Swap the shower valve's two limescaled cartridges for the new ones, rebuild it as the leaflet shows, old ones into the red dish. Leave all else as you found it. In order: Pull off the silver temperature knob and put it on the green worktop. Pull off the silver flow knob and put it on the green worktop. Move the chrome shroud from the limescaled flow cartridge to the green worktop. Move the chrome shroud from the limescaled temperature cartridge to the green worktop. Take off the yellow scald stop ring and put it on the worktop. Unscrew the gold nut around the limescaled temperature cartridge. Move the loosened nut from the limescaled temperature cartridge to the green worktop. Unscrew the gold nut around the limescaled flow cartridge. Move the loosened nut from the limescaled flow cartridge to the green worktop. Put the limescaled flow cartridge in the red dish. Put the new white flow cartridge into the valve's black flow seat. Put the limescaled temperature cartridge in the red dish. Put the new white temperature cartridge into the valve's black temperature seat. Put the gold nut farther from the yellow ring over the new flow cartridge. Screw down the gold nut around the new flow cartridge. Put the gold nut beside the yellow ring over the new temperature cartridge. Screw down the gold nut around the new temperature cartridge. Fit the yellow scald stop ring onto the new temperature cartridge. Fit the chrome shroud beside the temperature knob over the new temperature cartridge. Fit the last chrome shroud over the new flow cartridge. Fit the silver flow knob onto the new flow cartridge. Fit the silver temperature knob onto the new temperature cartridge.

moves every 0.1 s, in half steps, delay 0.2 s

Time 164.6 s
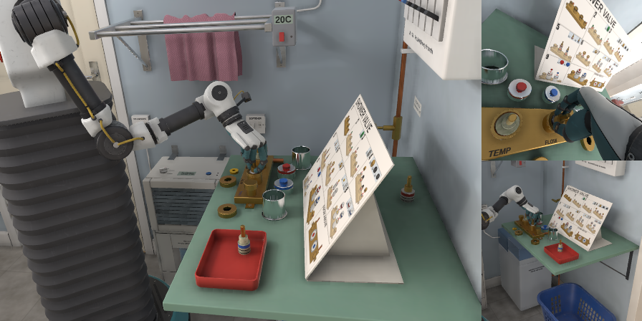C525 R500631515500600500577500436012t515532624i524558625m506561625r490543556l478542551e405602511

R498450501499500498500t500485499i500517499m500514500r500497503l501497503
R499428503t500489500i500512500m501509500r500498506l501498505
R500424509t500495500r500499504l500499503
R503444534500496500500r500500503l500500502
R506470562500488500500r500500502l500500502
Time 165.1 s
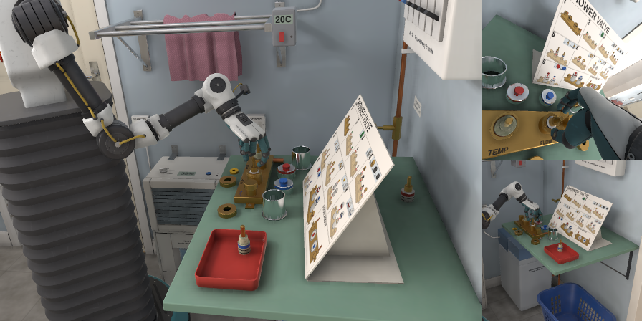C525 R500624515501600500577499436041t515518624i524575625m506575625r490540559l479539554e407602511

R511490586498470501500i500499500r500500502
R513496596500456500500r500500502l501500502
R511506582500464500500r500500502
R506510559r500500502l500500502
R501508530500496500500r500500502l500500502
